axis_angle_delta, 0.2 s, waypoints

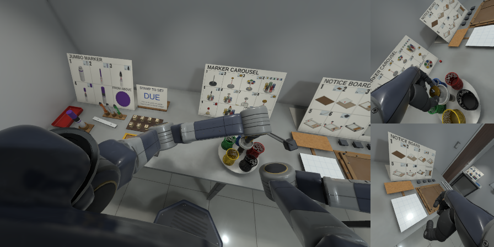R 420 -475 252, 14 2 -99, 74 -67 9, 22, tips 17 21 107, 17 72 108, 6 44 74, -10 40 66, -21 39 60. L 471 -107 191, 0 0 -100, -95 32 0, 14, tips 14 -27 124, 16 -66 125, 6 -45 69, -10 -42 62, -21 -41 56. Base. Camera 102 27 681, 55 23 -81, 39 -92 0

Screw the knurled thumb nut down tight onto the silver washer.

right position: 0.0 0.0 0.0; rotation: -0.12 0.08 -0.99 0.7; gripper: 2.2; thumb: -0.1 0.0 0.0; index: 0.0 -0.1 0.0; middle: 0.0 0.0 0.0; ring: 0.0 -0.1 -0.1; little: 0.0 0.0 0.0
left position: 0.0 0.0 0.0; rotation: 0.13 -0.61 -0.78 0.4; gripper: 0.0; thumb: -0.2 -1.7 -0.4; index: 0.3 1.7 -0.5; middle: 0.0 0.0 -0.1; ring: 0.0 0.0 0.0; little: 0.0 0.0 -0.1
base: 0.0 0.0 0.0
